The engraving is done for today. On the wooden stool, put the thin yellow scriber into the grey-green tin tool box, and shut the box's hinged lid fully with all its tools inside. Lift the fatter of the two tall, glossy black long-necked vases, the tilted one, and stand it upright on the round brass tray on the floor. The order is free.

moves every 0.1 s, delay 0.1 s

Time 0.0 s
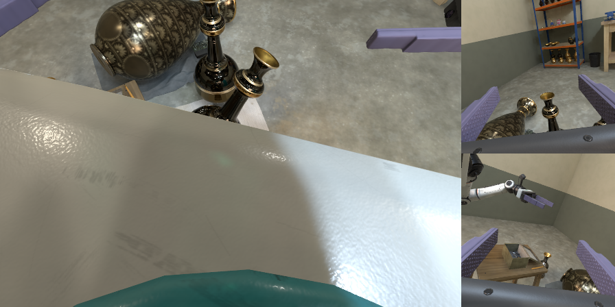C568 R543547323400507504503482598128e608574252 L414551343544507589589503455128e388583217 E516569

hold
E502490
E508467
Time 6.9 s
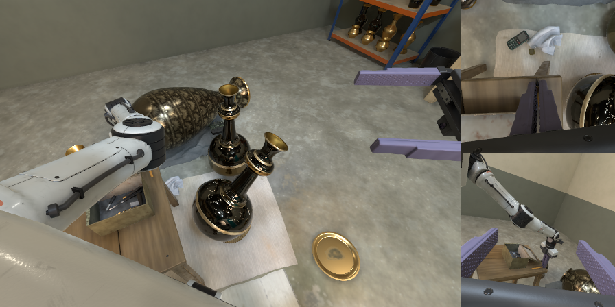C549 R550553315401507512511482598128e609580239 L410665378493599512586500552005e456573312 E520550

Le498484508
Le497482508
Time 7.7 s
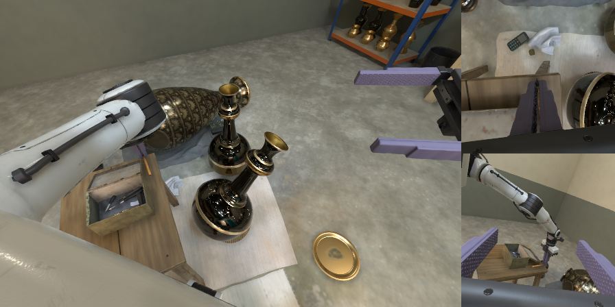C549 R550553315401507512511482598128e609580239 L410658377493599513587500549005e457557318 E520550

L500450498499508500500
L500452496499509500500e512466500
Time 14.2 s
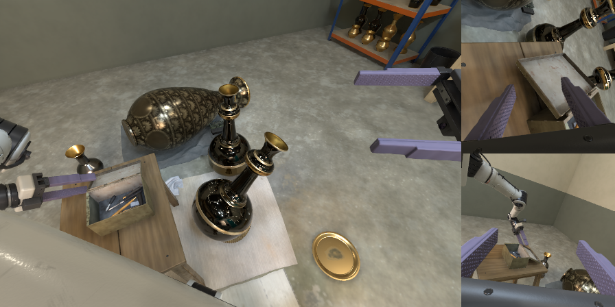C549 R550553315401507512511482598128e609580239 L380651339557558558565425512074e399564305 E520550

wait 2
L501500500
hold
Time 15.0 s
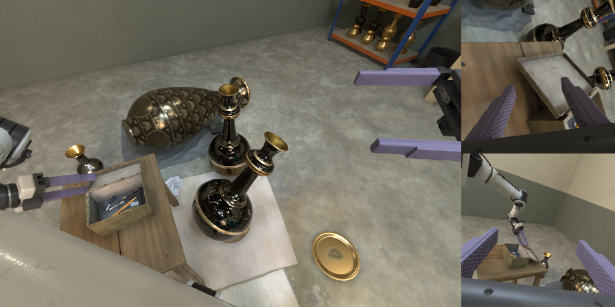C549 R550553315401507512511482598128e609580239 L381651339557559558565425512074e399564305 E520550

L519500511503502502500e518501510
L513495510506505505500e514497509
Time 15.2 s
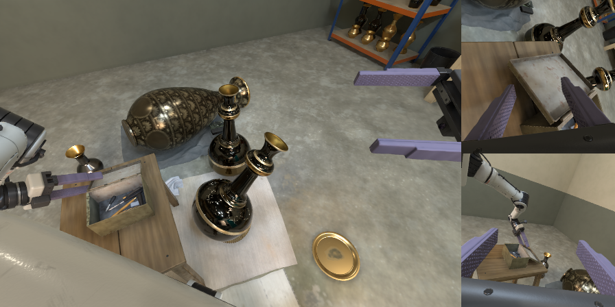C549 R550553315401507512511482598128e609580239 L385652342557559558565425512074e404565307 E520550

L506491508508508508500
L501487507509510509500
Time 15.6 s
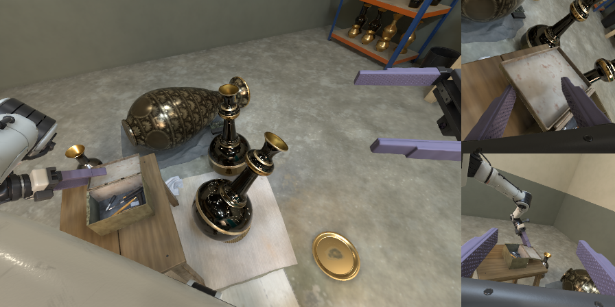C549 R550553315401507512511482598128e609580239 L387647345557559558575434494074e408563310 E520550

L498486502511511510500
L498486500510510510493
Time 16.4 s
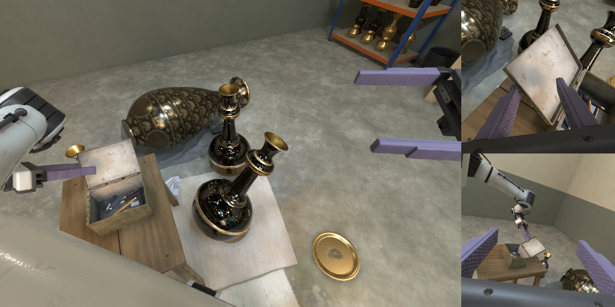C549 R550553315401507512511482598128e609580239 L386636344557559558582465454058e412559313 E520550

L501486490511511510500e498485503
L501487488510510510496e496487502
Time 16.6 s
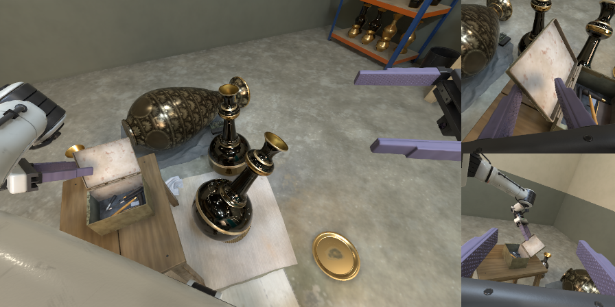C549 R550553315401507512511482598128e609580239 L386632341557558558580479443054e413558314 E520550

L502489487510510510500e497488502
L503490486510511510496e498488502
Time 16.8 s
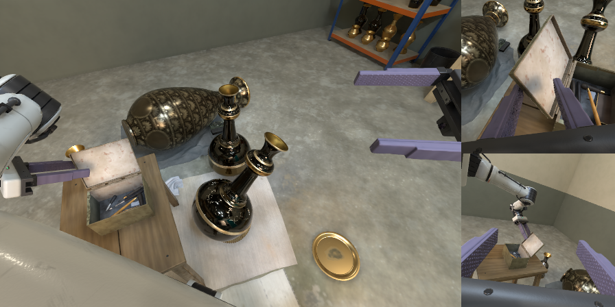C549 R550553315401507512511482598128e609580239 L386629339556559558576490436050e413555315 E520550

L504490484510511510500e497489501
L505492482510511510500e495489500
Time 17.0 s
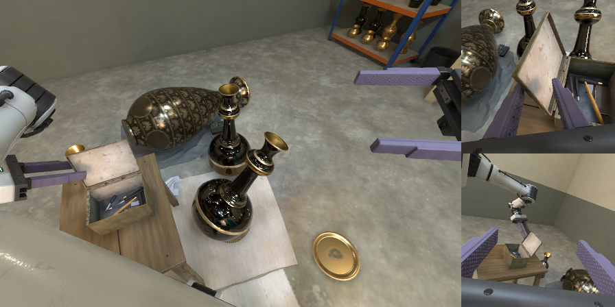C549 R550553315401507512511482598128e609580239 L387628336556559558573498431046e412552315 E520550

L506495481510511510500e496490500
L506497482510511510500e495493499
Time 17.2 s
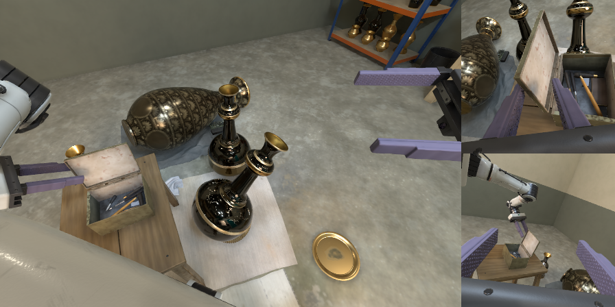C549 R550553315401507512511482598128e609580239 L388626332556559558567509426046e411549315 E520550

L506499482510511510500e493494498
L506501482510511510500e493494498
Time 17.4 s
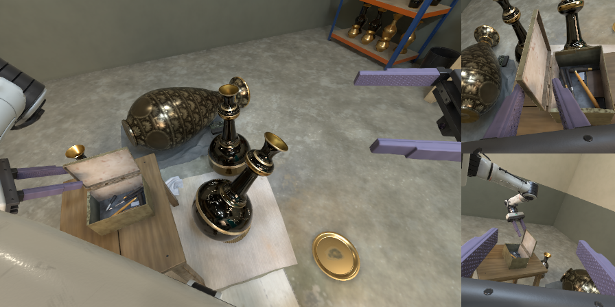C549 R550553315401507512511482598128e609580239 L390625327557559558557523421046e411548315 E520550

L507503483510511510500e492496497
L507506484510511510503e490495496
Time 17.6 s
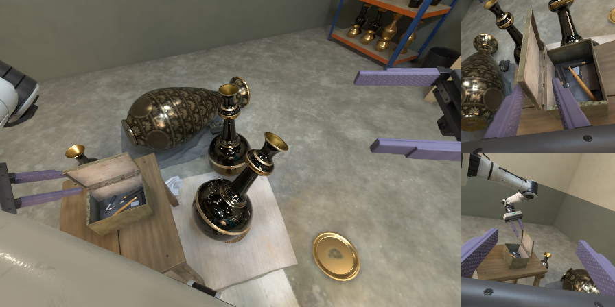C549 R550553315401507512511482598128e609580239 L391625324557558558548534419046e409546315 E520550

L506508485510511510500e490495496
L506508487510511510508e491497496
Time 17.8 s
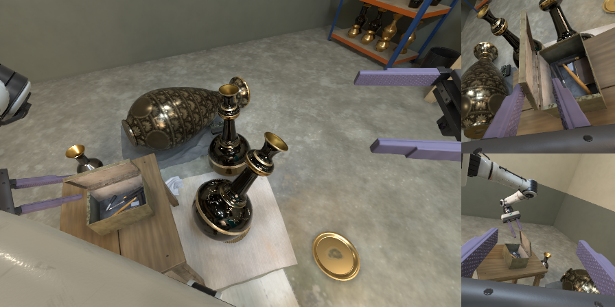C549 R550553315401507512511482598128e609580239 L393627320557558558539543419046e407545314 E520550

L507508489510511510500e491495496
L507509489510511510512e489493495
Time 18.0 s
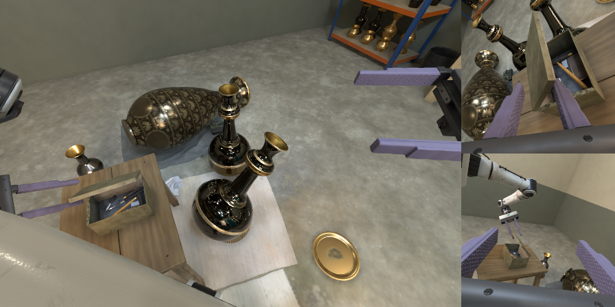C549 R550553315401507512511482598128e609580239 L394629317557558558528552420046e405544313 E520550

L506509490510511510500e488493494
L505509491510510510511e489495494
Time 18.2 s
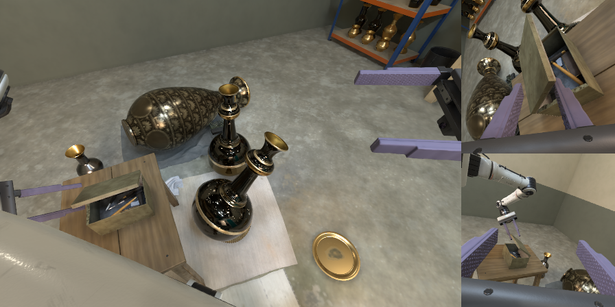C549 R550553315401507512511482598128e609580239 L396630315557558558517560422058e402542312 E520550

L501508491508509509500e485495491
L496507491506507506500e484496490
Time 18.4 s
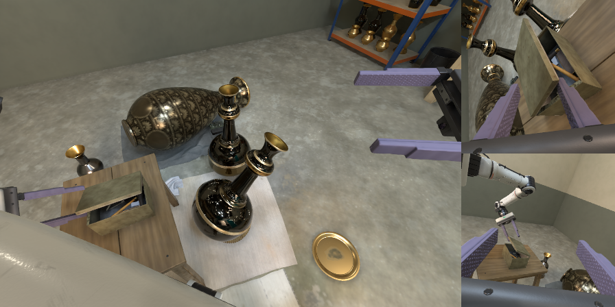C549 R550553315401507512511482598128e609580239 L397633313557558558507567426060e400542310 E520550

L490504492503504503500e485498490
L486499493e487495491
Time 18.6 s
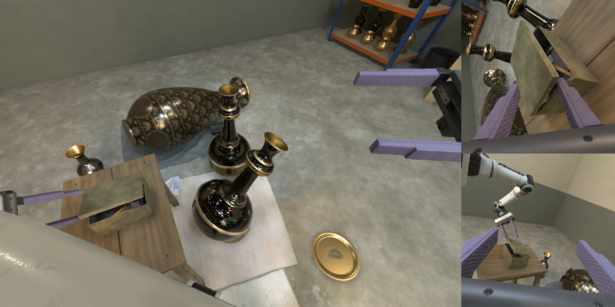C549 R550553315401507512511482598128e609580239 L396634311557558558501570429060e396541308 E520550

Re501500500 L486487494e488485491
Re501500500 L488476494e490476492
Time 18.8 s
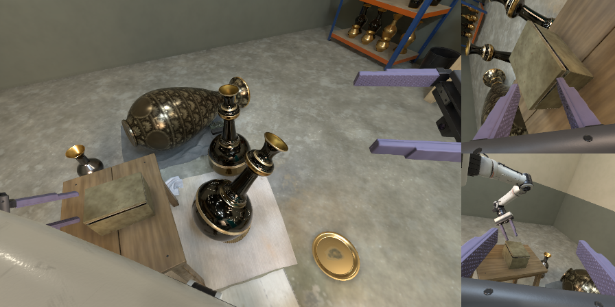C549 R550553315401507512511482598128e609580239 L392633310557558558500570429060e393540306 E520550

L490474495e494476494
L493478497e497482496
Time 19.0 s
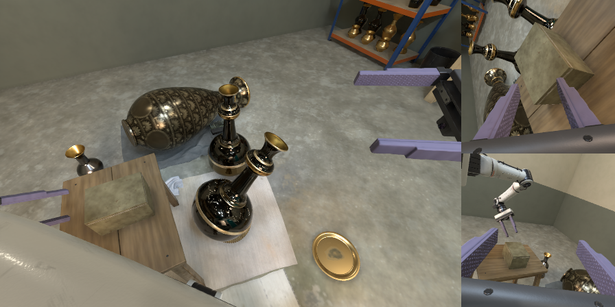C549 R550553315401507512511482598128e609580239 L390627308557558557500570429060e391535304 E520550

L496488498e498489497
Le498497498
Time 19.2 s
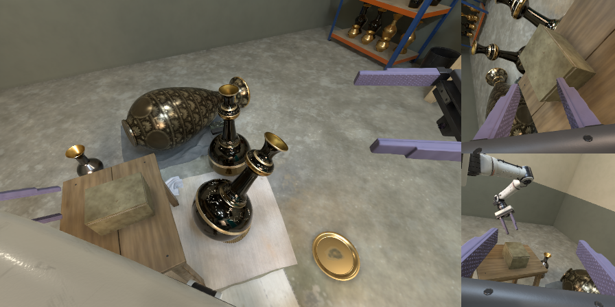C549 R550553315401507512511482598128e609580239 L388623308557558557500570429060e390531303 E520550

hold
hold
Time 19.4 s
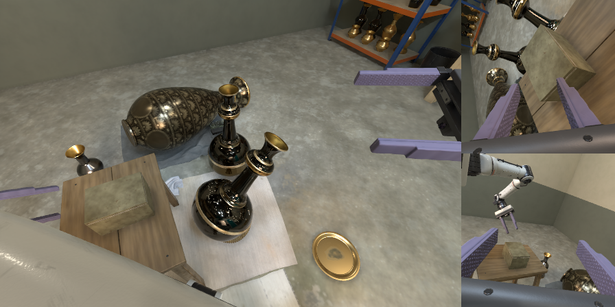C549 R550553315401507512511482598128e609580239 L388623308557558557501570429060e390530303 E520550

hold
Re508493496
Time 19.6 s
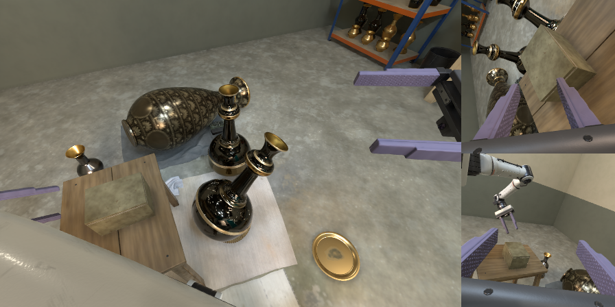C549 R550553315401507512511482598128e609580239 L388623308557558558501570429060e390530303 E520550

Re515486492
Re517482491
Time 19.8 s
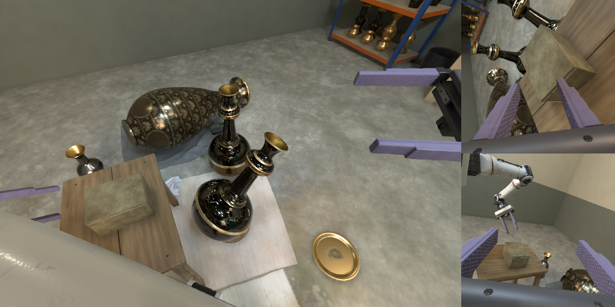C549 R550553315401507512511482598128e611579238 L388623308557558558501570429060e390530303 E520550

Re516480492
Re515479492
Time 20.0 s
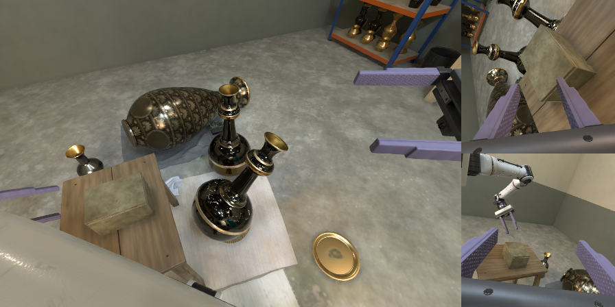C549 R550553315401507512511482598128e614575237 L388623308557558558501570429060e390530303 E520550

Re514479493
Re512480494
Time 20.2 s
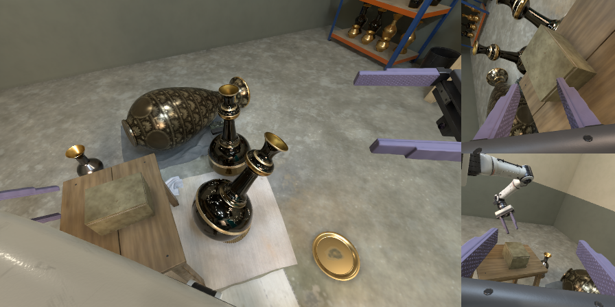C549 R550553315401507512511482598128e618570235 L388623308557558558501570429060e390530303 E520550

Re511479494
Re509480496
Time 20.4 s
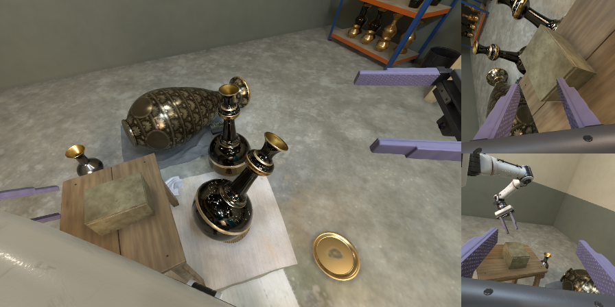C549 R550553315401507512511482598128e620566234 L388623308557558558501570429060e390530303 E520550

Re508480497
R499504504498503500500e507485495 L499494500e501494501
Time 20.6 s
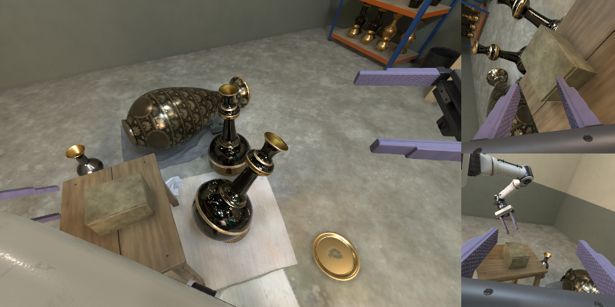C549 R550553315401507512511482598128e622561233 L388623308557558558501570429060e390530303 E520550

R497511512494509502500e504496491 L498483498e502486499
R496516517492513503500 L497475497e502480498
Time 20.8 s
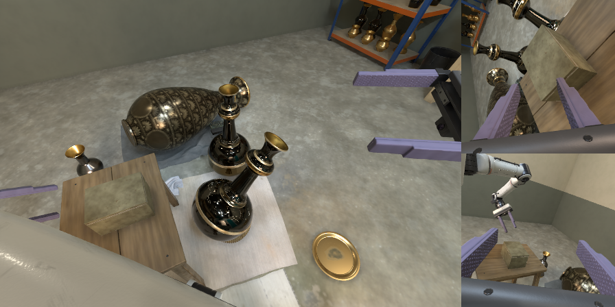C549 R550554316401507515514484598128e624558232 L388621308557558558501570429060e390529303 E520550

R495518519491515502500 L497473497e502480497
R495518519491515502500 L497473497e503479497
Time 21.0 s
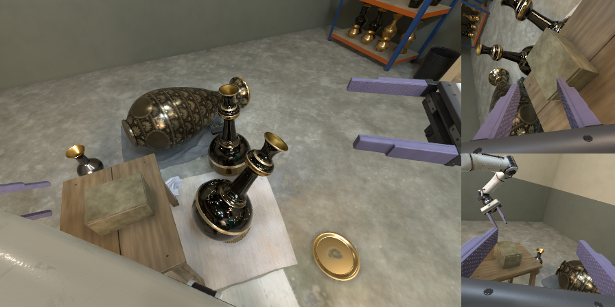C549 R549558320403506525525491596128e625558230 L387615307557559558500570428060e391525302 E520550

R495519519491515503500 L497473497e503478496
R496519520490515503500 L497473497e503478495
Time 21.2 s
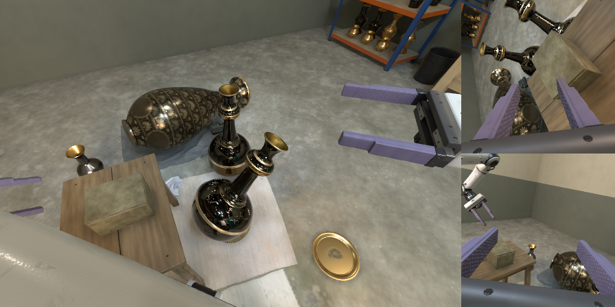C549 R547562325407507536536498593128e625560227 L387609306557559558500570428060e391520302 E520550

R496519519490515502500 L496473496e503479494
R495519519491514502500 L497474497e503479493
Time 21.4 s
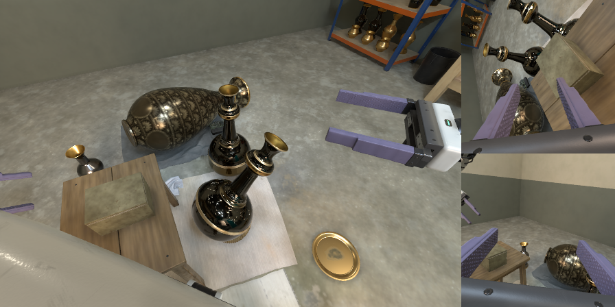C549 R546567329411508546546507588128e625561226 L386603305557559557500570428060e392515301 E520550

R496519519491514502500 L498476497e503480492
R496519518491515503500 L498483498e502485493
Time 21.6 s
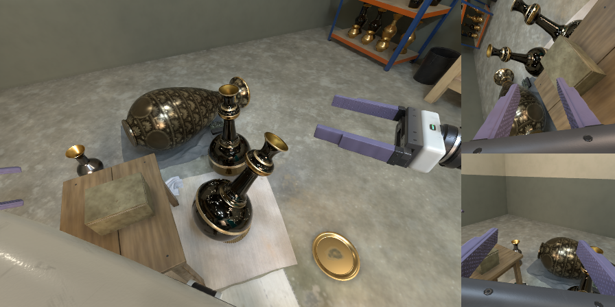C549 R545571333417510554555513582128e625561225 L385597305557558558501570428060e393510299 E520550

R497519518491515502500
R497521519490515502500
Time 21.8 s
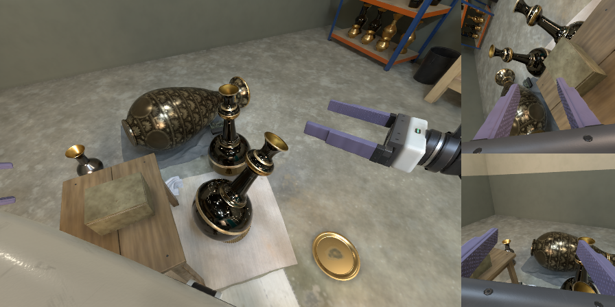C549 R545574336421512561562518576128e625561226 L385594304557558558501570428060e394507298 E520550

R496522519491515503500
R496522518491515503500 L500500500
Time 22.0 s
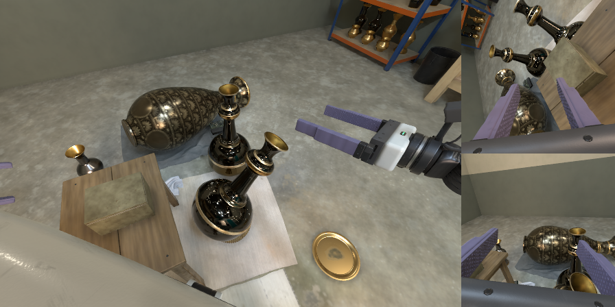C549 R544580341430516570571527565128e625559227 L385594304557558558501570429060e394506298 E520550

R498523518491515502500
R498525518491514502500
